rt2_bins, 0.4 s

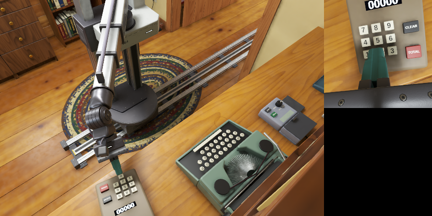R 746 -443 106, 75 -17 -64, -23 -97 0, 0. Camera 1054 -498 828, -47 36 -81, 62 79 0

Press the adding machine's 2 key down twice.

0 128 128 118 128 128 128 254
